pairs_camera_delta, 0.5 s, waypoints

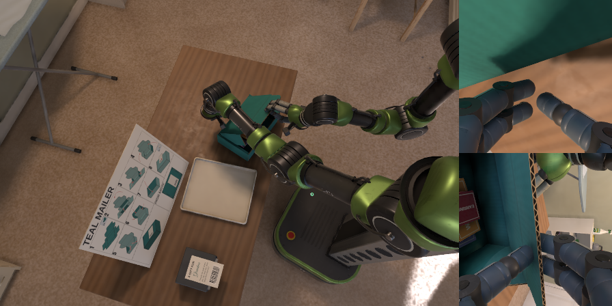R 147 -156 1121, -73 -31 61, -37 -57 -74, 0, tips 0 -9 145, 12 6 146, -12 6 147. L -21 -161 1278, 36 1 93, -83 47 31, 2, tips 0 10 145, 12 -9 147, -12 -9 147. Base. Camera 1197, -1 -37 -93

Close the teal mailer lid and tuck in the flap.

R: position x=+2 y=+1 z=+2 rotation rx=+3.0 ry=-3.8 rz=+1.5 thumb thumb_x=+0 thumb_y=+13 thumb_z=-6 index index_x=+0 index_y=-11 index_z=-5 middle middle_x=+0 middle_y=-13 middle_z=-6 | L: position x=+10 y=+0 z=+6 rotation rx=-0.8 ry=+1.6 rz=+0.8 grip=+1 thumb thumb_x=+0 thumb_y=+0 thumb_z=+0 index index_x=+0 index_y=+0 index_z=+0 middle middle_x=+0 middle_y=+0 middle_z=+0 | base forward=+0 left=+0 turn_left=+0.0
